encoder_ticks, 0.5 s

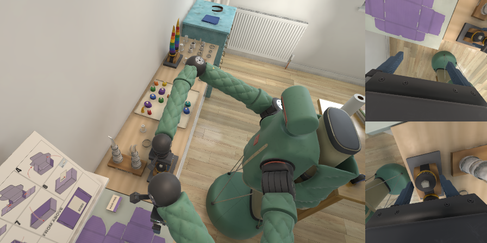R joints 111 5 -100 97 -71 80 1, 631 248 124, 0 0 -100, 100 -4 0, 67. L joints 143 79 -109 113 113 -116 38, 544 524 349, 0 0 -100, 0 -100 0, 110. Torso joints 458. Base. Camera 502 732 1102, 7 -63 -77, -97 -23 10
3305,2104,915,3157,1242,2955,2065,67,3670,2941,810,3336,3333,731,2483,110,458,0,0,2048

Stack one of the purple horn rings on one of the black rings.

3318,2132,927,3160,1254,2975,2041,67,3671,2941,810,3337,3334,731,2483,110,458,0,0,2048
